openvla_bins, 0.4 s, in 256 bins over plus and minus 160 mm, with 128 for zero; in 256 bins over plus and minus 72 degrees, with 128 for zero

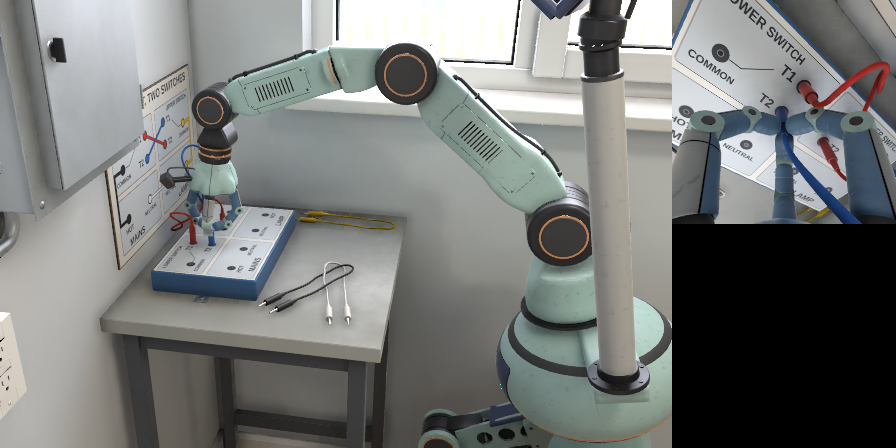R -243 14 1361, -12 90 42, 0 -42 91, 7, tips 0 -12 131, 9 5 132, -9 6 131. Base. Camera 1465, 1 -90 -43

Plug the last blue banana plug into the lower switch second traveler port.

128 120 124 128 128 128 0 128 127 128 129 128 129 127 129 129 128 128 128
